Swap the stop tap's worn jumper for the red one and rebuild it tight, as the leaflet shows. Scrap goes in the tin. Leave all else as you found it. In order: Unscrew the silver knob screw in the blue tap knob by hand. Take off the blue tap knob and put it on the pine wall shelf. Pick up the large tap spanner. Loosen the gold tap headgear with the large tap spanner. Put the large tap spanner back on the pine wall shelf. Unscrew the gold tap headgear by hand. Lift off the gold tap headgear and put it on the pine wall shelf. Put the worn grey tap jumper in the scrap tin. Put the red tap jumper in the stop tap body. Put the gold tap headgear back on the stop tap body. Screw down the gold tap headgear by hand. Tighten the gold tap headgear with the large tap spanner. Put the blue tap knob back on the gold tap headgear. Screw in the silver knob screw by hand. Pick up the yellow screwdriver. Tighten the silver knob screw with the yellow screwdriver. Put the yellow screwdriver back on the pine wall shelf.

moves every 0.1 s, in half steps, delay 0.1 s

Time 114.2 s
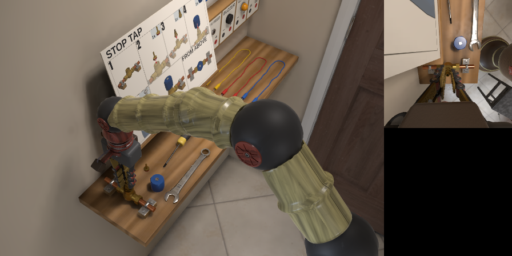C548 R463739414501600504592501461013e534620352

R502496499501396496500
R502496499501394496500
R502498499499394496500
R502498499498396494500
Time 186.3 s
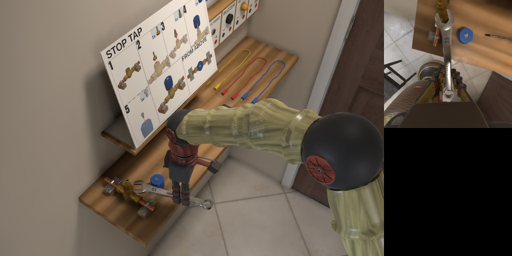C548 R502742404500600500529500596018e558613339

R491496499501500502500
R491496499
R491496499
R489496499
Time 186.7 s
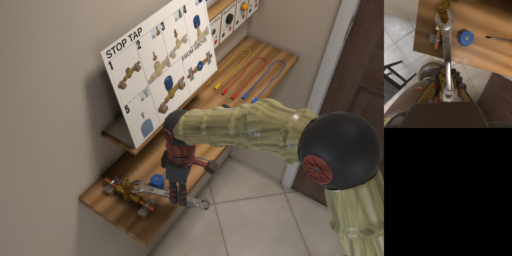C548 R500742404500600500530500595018e557613339

R487496500
R489496499
R491496499
R491494499
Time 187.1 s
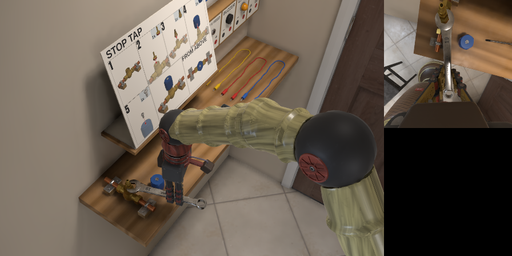C548 R497742405500600500530500596018e555614340

R491494499
R491496499500500500500
R494496495500504500500
R497496490501508502500
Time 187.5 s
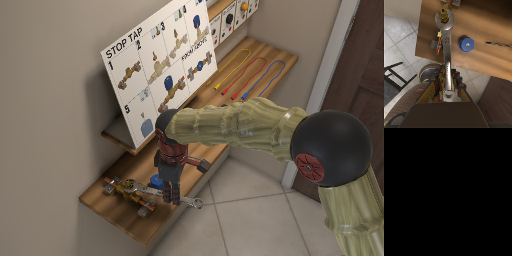C548 R495742405500600500531500595018e554614341

R498496488501510502500
R498494488501510502500
R498494488499510502500
R498496486501510502500
